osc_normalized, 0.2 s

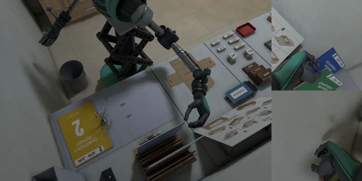R 477 -159 915, 71 65 25, 56 -33 -76, 30, tips 15 24 124, 21 70 125, 4 70 125, -12 70 121, -27 72 109. L 119 797 1076, 99 14 0, 14 -99 7, 13, tips 16 -34 123, 21 -61 125, 4 -62 125, -12 -63 121, -27 -66 109. Base. Camera 406 918 1824, -22 -42 -88, -84 54 -5

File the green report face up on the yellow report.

[0.000, 0.000, 0.000, 0.000, 0.000, 0.000, 0.36, 0.000, 0.000, 0.000, 0.000, 0.000, 0.000, 0.000, 0.000, 0.000, 0.000, 0.000, 0.000, 0.000, 0.000, 0.000, 0.131, -0.016, 0.003, 0.020, 0.004, -0.013, 0.76, -0.003, -0.005, 0.001, 0.000, -0.001, -0.003, 0.000, -0.001, -0.003, 0.000, 0.000, 0.000, 0.000, 0.000, 0.000, 0.000, 0.000, 0.000]
